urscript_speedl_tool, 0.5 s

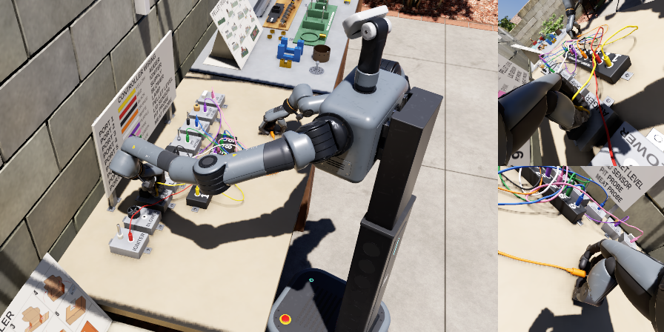R 133 1362 1730, -2 100 -1, -99 -2 12, 9, tips 17 29 107, 26 64 109, 6 44 74, -13 41 66. L -281 1298 1325, 1 100 3, -54 3 -84, 2, tips 17 -36 122, 24 -56 124, 6 -53 123, -14 -43 57. Base. Camera 1361, 2 66 75, 100 -3 0

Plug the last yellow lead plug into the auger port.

speedl(in_tool([0.000, 0.000, 0.000, 0.00, 0.00, 0.00]), a=5) # right
rq_move(239) # right
set_thumb([0.001, 0.006, 0.001]) # right
set_index([0.001, -0.008, 0.000]) # right
set_middle([0.000, 0.000, 0.000]) # right
set_ring([0.000, 0.000, 0.000]) # right
speedl(in_tool([0.001, 0.002, 0.008, 0.00, 0.00, 0.00]), a=5) # left
rq_move(255) # left
set_thumb([0.000, 0.000, 0.000]) # left
set_index([0.000, 0.000, 0.000]) # left
set_middle([0.000, 0.000, 0.000]) # left
set_ring([0.000, 0.000, 0.000]) # left
set_base([0.000, 0.000, 0.000])
